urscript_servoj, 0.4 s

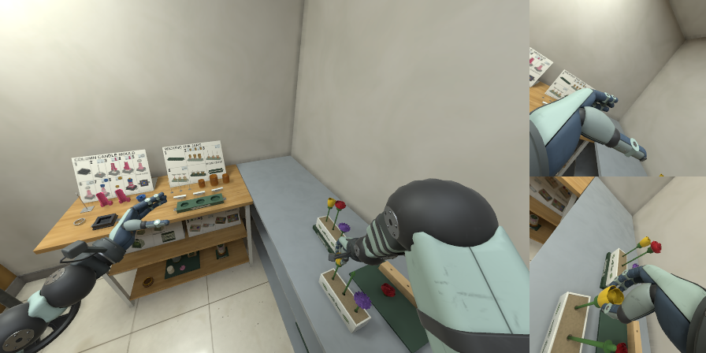R joints 132 -10 -13 110 -13 14 8, 547 -222 196, 0 0 -100, 100 -6 0, 27, tips 12 20 104, 21 58 105, 4 60 105, -8 37 47. L joints 142 119 47 135 9 7 -16, 457 305 459, 56 -82 9, -81 -57 -14, 81, tips 13 10 103, 18 -89 104, 3 -89 105, -11 -90 102. Torso joints 834. Base. Camera 142 11 769, 84 8 -53, 10 -100 0
servoj([2.3102, -0.1700, -0.2326, 1.9169, -0.2208, 0.2394, 0.1398]) # right
rq_move(170) # right
set_thumb([0.012, 0.020, 0.104]) # right
set_index([0.021, 0.058, 0.105]) # right
set_middle([0.004, 0.060, 0.105]) # right
set_ring([-0.008, 0.037, 0.047]) # right
servoj([2.4862, 2.0687, 0.8215, 2.3626, 0.1624, 0.1250, -0.2803]) # left
rq_move(0) # left
set_thumb([0.013, 0.010, 0.103]) # left
set_index([0.018, -0.089, 0.104]) # left
set_middle([0.003, -0.089, 0.105]) # left
set_ring([-0.011, -0.090, 0.102]) # left
set_torso([0.834])
set_base([0.000, 0.000, 0.0000])

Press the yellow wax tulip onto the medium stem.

servoj([2.3066, -0.1703, -0.2319, 1.9191, -0.2197, 0.2434, 0.1399]) # right
rq_move(218) # right
set_thumb([0.017, 0.056, 0.088]) # right
set_index([0.018, 0.040, 0.099]) # right
set_middle([0.005, 0.040, 0.097]) # right
servoj([2.4852, 2.0705, 0.8245, 2.3639, 0.1642, 0.1243, -0.2796]) # left
set_base([0.000, 0.000, 0.0001])
